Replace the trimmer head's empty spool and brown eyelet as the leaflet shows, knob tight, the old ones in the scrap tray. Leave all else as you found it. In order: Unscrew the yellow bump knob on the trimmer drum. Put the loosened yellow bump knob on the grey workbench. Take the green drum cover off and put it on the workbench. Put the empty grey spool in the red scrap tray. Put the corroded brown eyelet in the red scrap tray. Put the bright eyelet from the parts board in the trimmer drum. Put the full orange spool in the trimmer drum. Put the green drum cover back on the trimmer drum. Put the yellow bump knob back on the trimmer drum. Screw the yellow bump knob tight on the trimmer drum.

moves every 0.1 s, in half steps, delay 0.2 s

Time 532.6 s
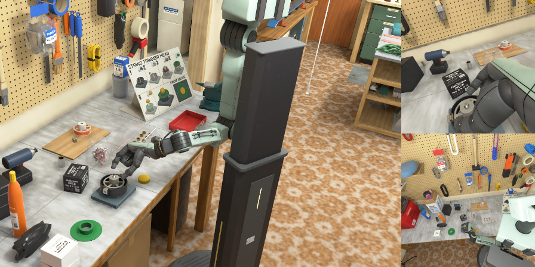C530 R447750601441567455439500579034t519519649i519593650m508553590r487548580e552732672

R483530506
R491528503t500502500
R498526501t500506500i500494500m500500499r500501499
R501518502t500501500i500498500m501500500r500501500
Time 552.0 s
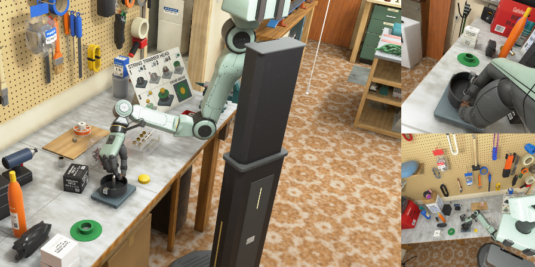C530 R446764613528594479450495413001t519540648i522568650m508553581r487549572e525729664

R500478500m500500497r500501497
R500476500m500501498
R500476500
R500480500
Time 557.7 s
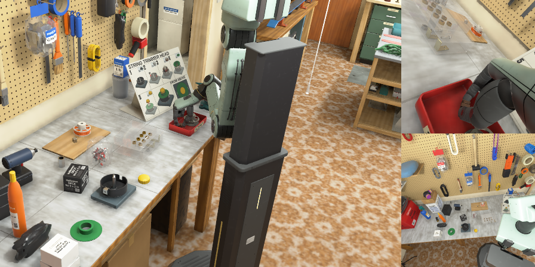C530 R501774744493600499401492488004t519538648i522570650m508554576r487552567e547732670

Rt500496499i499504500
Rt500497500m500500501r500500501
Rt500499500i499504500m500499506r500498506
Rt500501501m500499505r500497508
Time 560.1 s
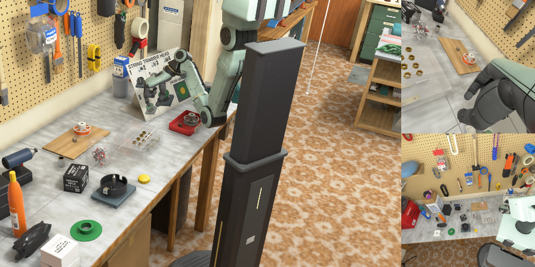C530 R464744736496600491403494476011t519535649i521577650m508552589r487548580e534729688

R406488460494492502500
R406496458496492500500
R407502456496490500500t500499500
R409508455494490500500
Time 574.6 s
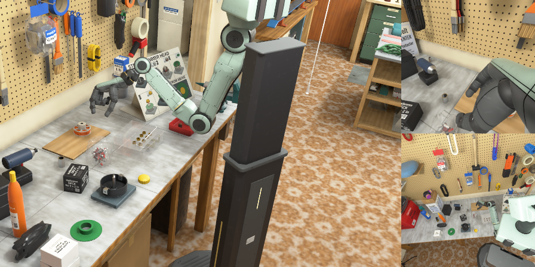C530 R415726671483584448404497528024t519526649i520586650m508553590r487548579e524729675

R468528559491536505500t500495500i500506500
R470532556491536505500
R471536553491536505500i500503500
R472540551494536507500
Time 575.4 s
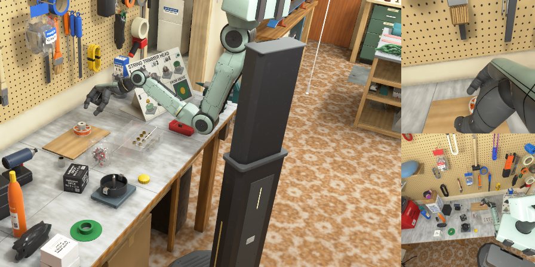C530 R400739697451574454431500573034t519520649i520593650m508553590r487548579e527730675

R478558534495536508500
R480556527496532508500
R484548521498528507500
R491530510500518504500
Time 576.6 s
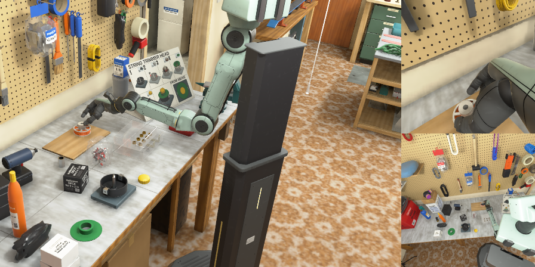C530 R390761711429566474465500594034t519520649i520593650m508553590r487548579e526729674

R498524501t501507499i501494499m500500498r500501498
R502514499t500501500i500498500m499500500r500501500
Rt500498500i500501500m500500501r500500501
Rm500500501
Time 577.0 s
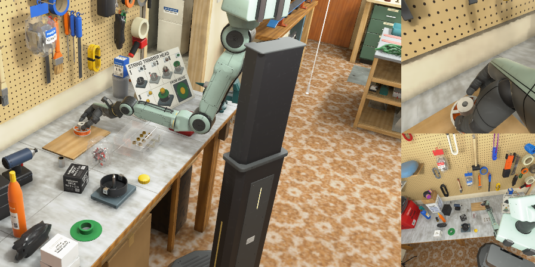C530 R388767712429566474465500594029t519523648i520590650m508552589r487548579e523729674

Rt500501500i499499500
Rt500505500i500494500
Rt500509500i500491500
Rt500511500i501489500
Rt500502500i500498500
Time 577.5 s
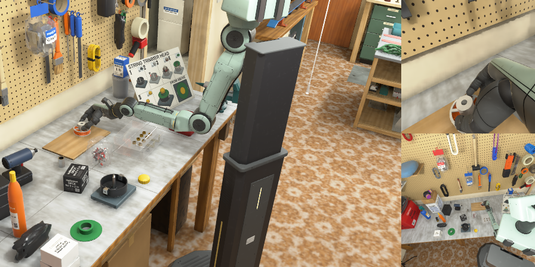C530 R388768712429566474465500594028t519524648i520589650m508552589r487548580e524729674

Rt501507498i501493498m500500497r500500497
Rt501514496i502486496m500500496r500500496
Rt501517496i502483496
Ri502484496m500500496r500500496
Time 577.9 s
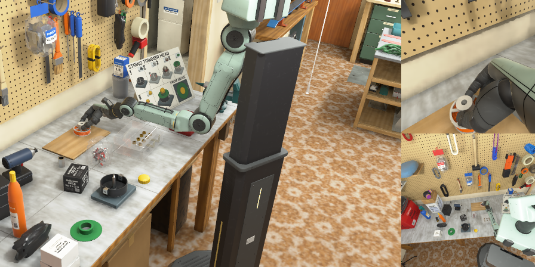C530 R388768712429566474465500594017t520530648i520582650m508552589r487548579e524729674

Rt502517496i503483496m500500496
Rm500500496r500500497
Rm500500496r500501497
R500498500
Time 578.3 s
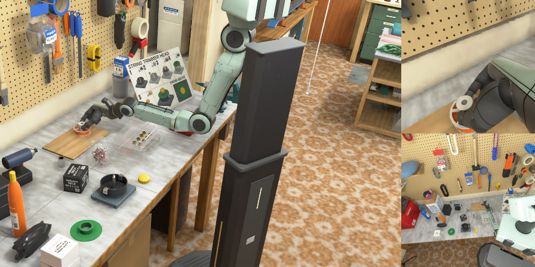C530 R388768712429566474465500594015t519532648i521580650m508553583r487549574e524729674

R500488500m500500496r500501497
R500478500
R500474500m500501497r500501497
R500474500
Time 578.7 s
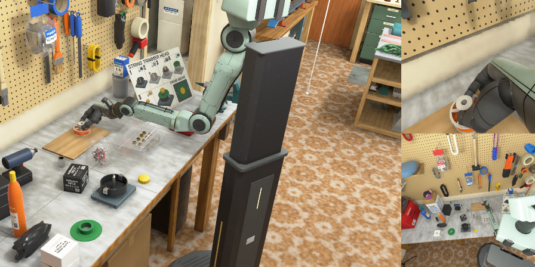C530 R388767712429566474465500594015t519532648i521580650m508553579r487550571e524729674

R500472500
R500474500m500501500r500501499
R500484500
hold
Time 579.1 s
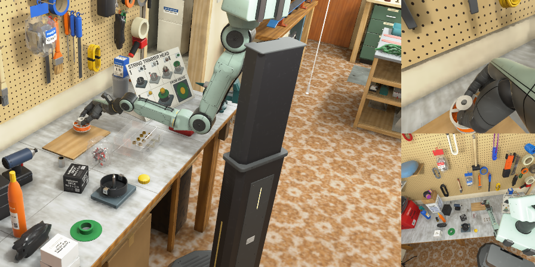C530 R388761712429566474465500594016t519532648i521580650m508554576r487551568e524729674

hold
R505472490500498500500
R509442479500496500500
R515422467500496500500
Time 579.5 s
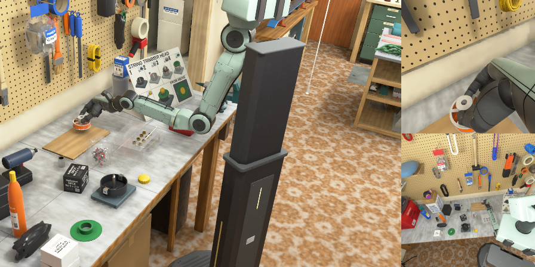C530 R388759712429566474465500594016t519532648i521580650m508554576r487551567e524729674

R521412454500494500500
R526412443500494500500
R528420436498492501500
R531428429498492501500
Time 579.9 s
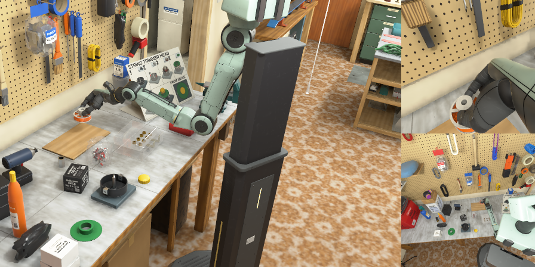C530 R391743705430566472463500593016t519532648i521580650m508554576r487551567e526729673

R534432425500492500500t503517496i501483495
R538440420500492500500
R543450414498492501500
R544458411498492501500
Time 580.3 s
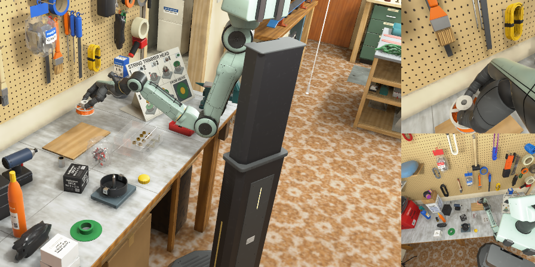C530 R398727690431565469458500591016t520532648i521580650m508554576r487551567e529730670

R546464411500492500500
R547474408499492498500
R546482406497492499500
R548490405498492501500
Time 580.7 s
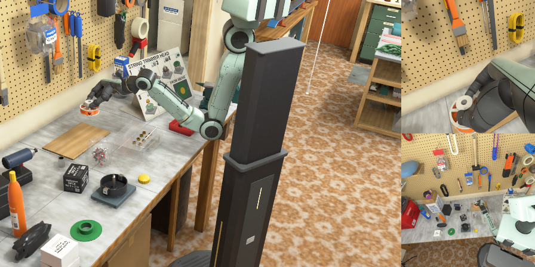C530 R407717670432565466454499589016t520532648i520580650m508554576r487551567e534731666

R550496405500492500500
R550506405499492498500
R550514405497492499500
R548522405497492499500
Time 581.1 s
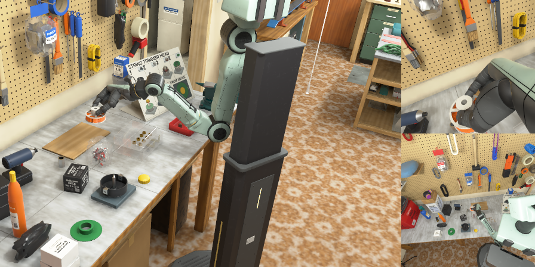C530 R419714647434565462450499586016t520532648i520580650m508554576r487551567e541732664

R548530410500492500500
R548540412500492500500
R547548414497492499500
R545558419497490499500
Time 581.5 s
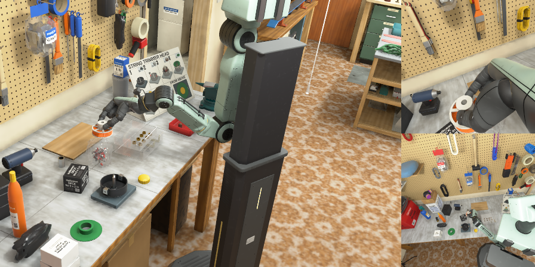C530 R428718629436565459446499584016t520532648i520580650m508554576r487551567e545732665

R543566426500490500500
R537570437500492500500
R530568448497494499500
R522556466
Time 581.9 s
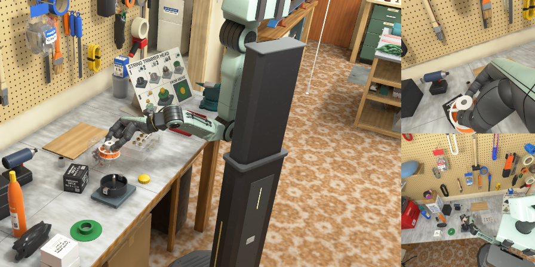C530 R438731611438565456442499581016t520532648i520580650m508554576r487551567e549732668

R511542483499496498500
R504522494
R502506499
hold
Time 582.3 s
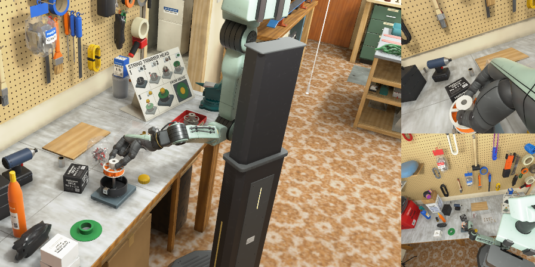C530 R443743603439564454440500580016t520532648i520580650m508554576r487551567e551732671

hold
R500508500503500501500
R500516500
R500518500503500501500
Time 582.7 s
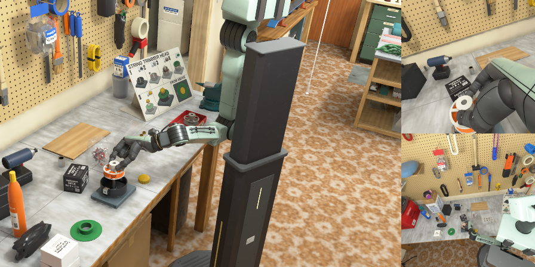C530 R443744603440565453439501579016t520532648i520580650m508554576r487551567e551732671

R500518500t501517495
R500516500
R500512500
hold
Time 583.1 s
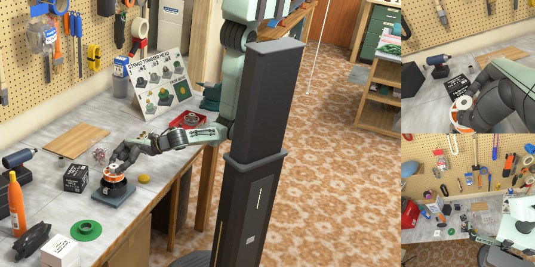C530 R443748602439565454439499579016t520532648i520580650m508554576r487551567e551732671

hold
hold
R500512500
R500526500
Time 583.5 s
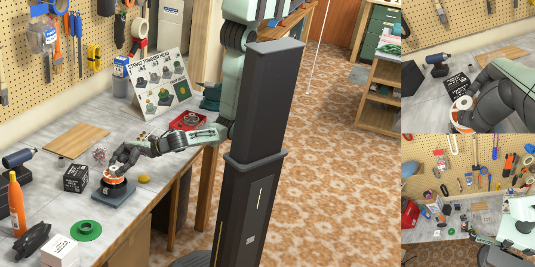C530 R443749602439565454439499579016t520532648i520580650m508554576r487551567e552732672

R500530500
R500530500
R500528500
R501526502
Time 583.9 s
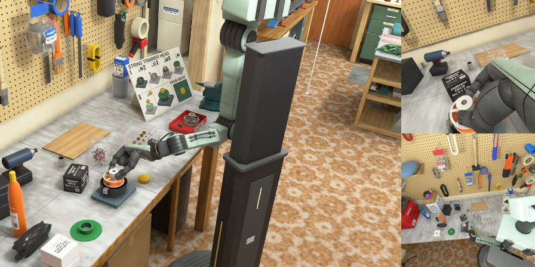C530 R443754602439565455439499579016t520532648i520580650m508554576r487551567e552732672

R500520500
R500514500
R500506500
hold
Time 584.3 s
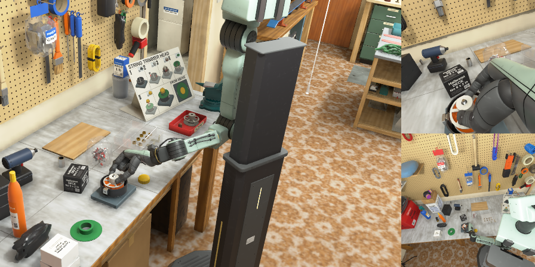C530 R443759602439565454439499579016t520532648i520580650m508554576r487551567e552732673

hold
Rt500508498i501491498
Rt499500500i500500501
Rt500499500i500501500
hold
Rt500499500i500500499
Ri500501500
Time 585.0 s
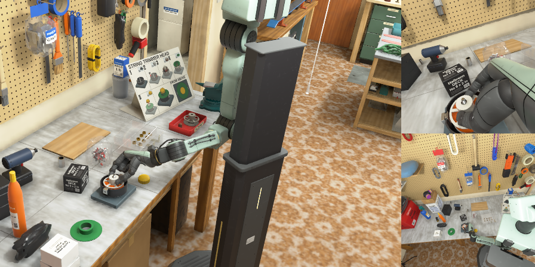C530 R443760602439565454439499579019t520530648i520582650m508554576r487551567e552732673

Rt500495500i499505500m500500501r500500501
Rt500492500i499508500m500499506r500498506
Rt500494500i500506500m500500507r500497508
Ri500503500m500500507r500497508
Rm500500506r500499506
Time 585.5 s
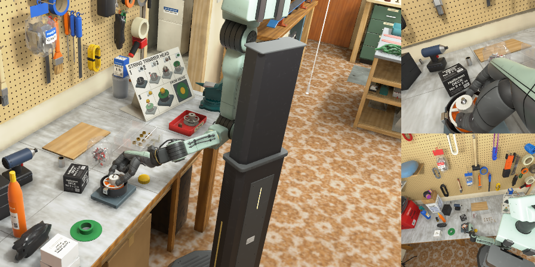C530 R443760602439565454439499579026t520526648i519587650m508554578r487551569e552732673

Rm500499505r500500504
Rt500500501m500499504
hold
Rm500500502r500500501
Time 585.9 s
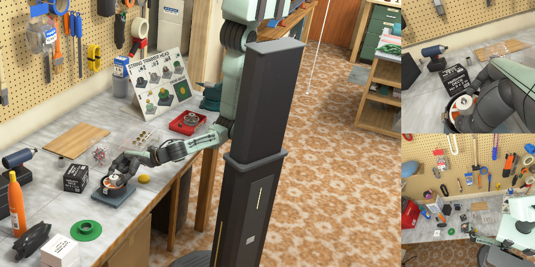C530 R443760602439565454439499579030t520522648i520590650m508553588r487548579e552732673

hold
hold
R500482500
R500462500
R499456492498498501500
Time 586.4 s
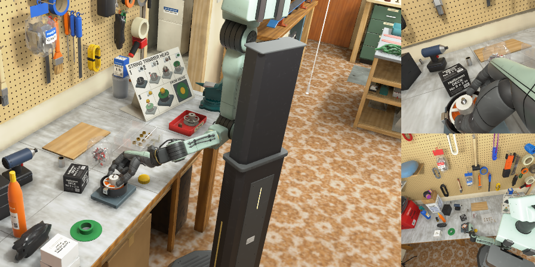C530 R443760602439565454439499579029t520523649i520590650m508553590r487548580e552732673

R498458477498494501500t500499500
R493460452499488503500
R489464429497482503500t500498500i500501500
R483482414496480501500t500496500i500504500
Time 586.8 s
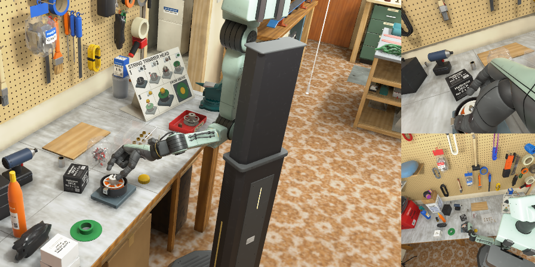C530 R442750599440564452437499577030t520522649i520590650m508553590r487548580e551732671

R481502409496480501500t500499500i500501500
R480520411497482503500t500496500i500504500
R481532413497482503500t500499500i500501500
R480542418496482501500t500496500i500504500
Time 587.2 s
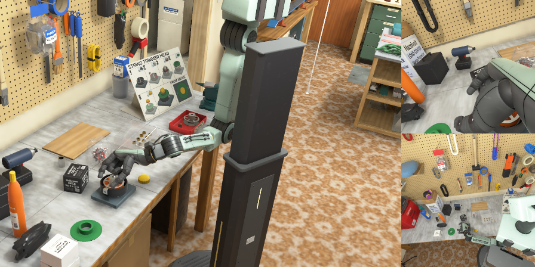C530 R438749577447562441425499566034t520520649i520593650m508553590r487548580e543732660

R480550424496480501500t500495500i500505500
R481556430494480502500
R482560439494482502500
R486554456496484501500
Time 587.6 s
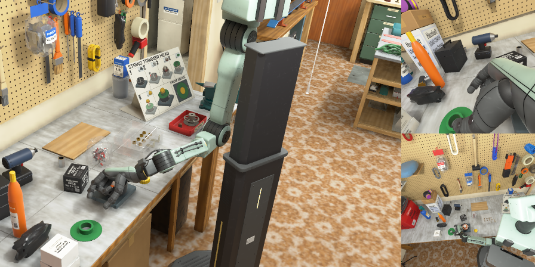C530 R434758561454560434417499556041t519515649i520597650m508553590r487548580e538731654

R490542474497488499500
R496524489
R499508498500498500500
hold
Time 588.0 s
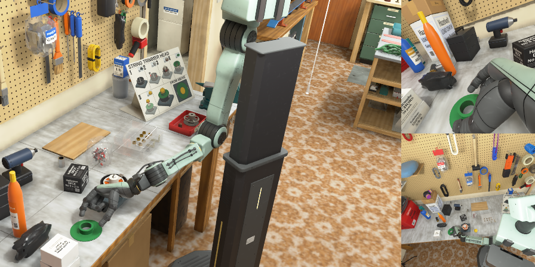C530 R431768552461558428412500548043t519514649i520599650m508553590r487548580e534729648

hold
R489512498
R479522495t500501500i500499500
R479526495
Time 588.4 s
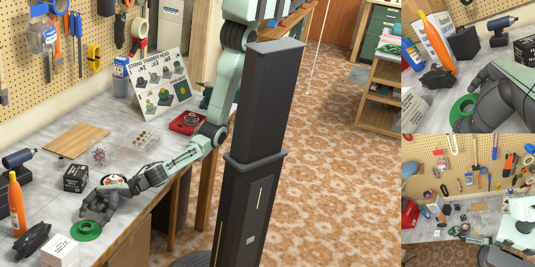C530 R431768552461558428412500547043t519514649i520599650m508553590r487548580e533729648

R484528497t500502500i500498500
R493524498t500504500i500497500m500500499
R500520500t500501500i500499500m500499500
R503512501m500499500
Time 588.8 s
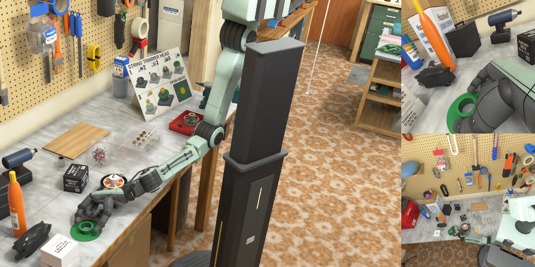C530 R426774551462558428412500547041t519515649i520597650m508553590r487548580e530728645

R501504502
hold
Rt500503500i500496500m500501500
Rt500507500i500493500
Rt500510500i500490500
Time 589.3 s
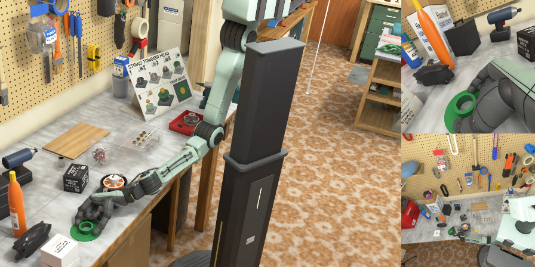C530 R427776551461558428412500547039t520516649i520596650m508552590r487548580e530728645

Rt500501500i500499500
Rt500505499i501494499m500500499r500500499
Rt500512498i501487498m500499496r500500497
Rt501520496i502480496r500500496
Rm500500496
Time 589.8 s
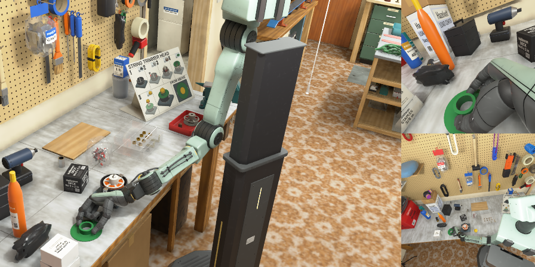C530 R427776551462558428412500547029t520523649i520589650m508553589r487548579e530728645

Rt501520496i503482496m500500496r500500497
Rm500500496r500500497
Rm500500496r500500497
Rm500500496r500501497
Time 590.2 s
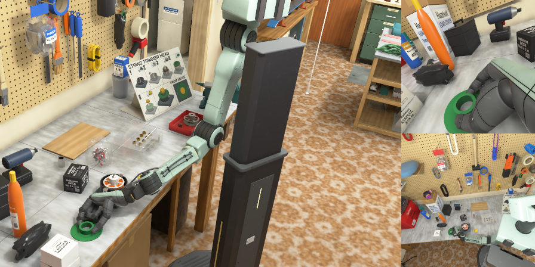C530 R427777551462558428412500547026t520525649i520586649m508552584r486548575e530728645

R499494498m500500496r500501497
R499486498
R500478500m500501498r500501497
R501476502
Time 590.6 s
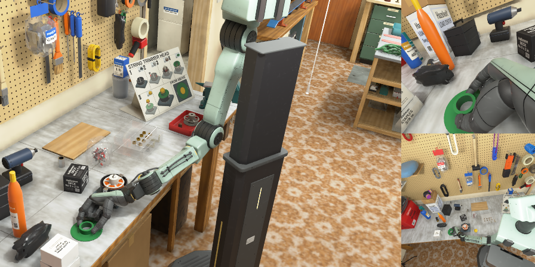C530 R427776551462558428412500547026t520525649i520586650m508552579r486549571e530728645

R500476500
R500476500m500501499r500502499
R500482500
hold
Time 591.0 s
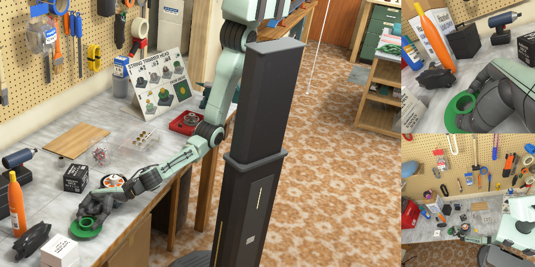C530 R427771551462558428412500547026t520525649i520586650m508553577r486550568e530728645

hold
hold
R507480512498502501500
R514458527500506500500
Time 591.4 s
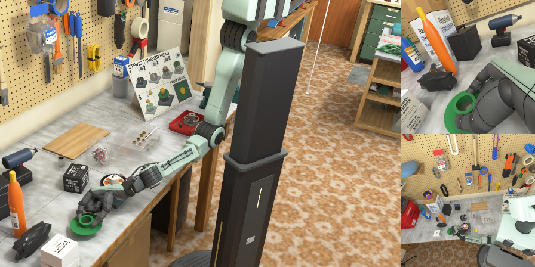C530 R427769551462558428412500547026t520525649i520586650m508554576r486552568e531728646

R518444542500510500500
R522438554500512500500
R522438566500512500500
R522442571500512500500
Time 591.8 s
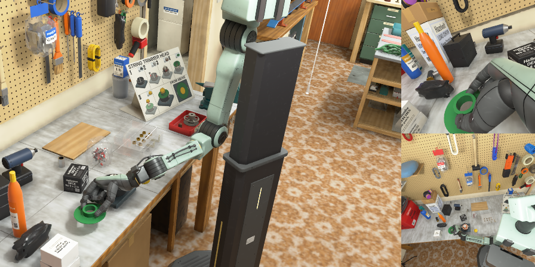C530 R430760558458558430415500552026t520525649i520586650m508554576r486552568e534730650

R521450575500512500500
R522456582500514500500
R521468586500514500500
R523480590500514500500
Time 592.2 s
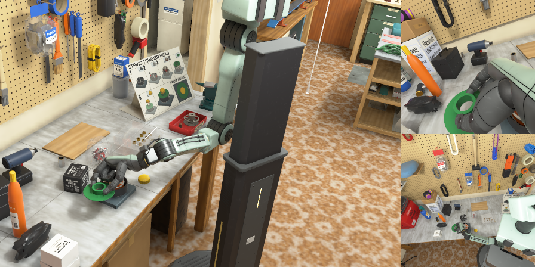C530 R435748574452558434420500559026t520525649i520586650m508554576r486552568e542732659

R523498590500516500500
R521514586500516500500
R517526570500514500500
R514532550500510500500
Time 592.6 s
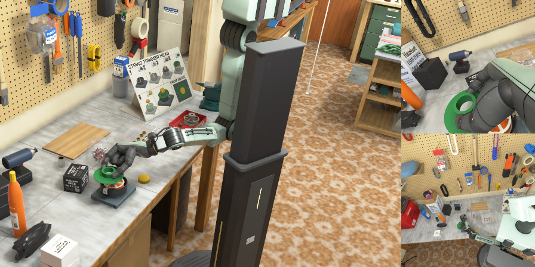C530 R440745593445558440427501568026t520525649i520586650m508554576r486552568e551732670

R507534525500506500500
R501530508
R500518500
hold
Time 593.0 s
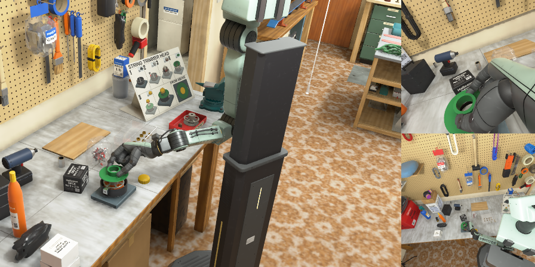C530 R442751603442558443431501572026t520525649i520586650m508554576r486552568e557731677

R500500500
hold
Rt503519496i502482496
R497500497504500494500
